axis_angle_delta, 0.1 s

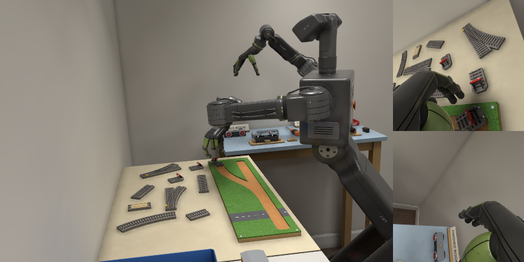R 451 -371 360, 0 0 -100, 100 0 0, 96, tips 15 -12 123, 21 106 124, 4 106 125, -13 107 122, -28 104 102. L 477 38 68, -1 0 -100, -55 -84 1, 46, tips 15 -16 124, 24 -78 126, 6 -77 125, -10 -40 66, -21 -39 60. Base. Camera -134 1477 572, 42 -87 -25, -91 -42 -7

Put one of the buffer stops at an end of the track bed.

right position: 0.0 0.0 0.0; rotation: -0.70 -0.70 0.12 0.1
left position: 0.0 0.0 -0.7; rotation: 0.20 -0.95 0.22 2.2; gripper: 4.8; thumb: 0.0 0.2 0.0; index: 0.0 -0.2 0.0; middle: 0.0 -0.2 0.0; ring: 0.0 0.0 -0.1; little: -0.1 0.0 0.0
base: 0.0 0.0 0.0
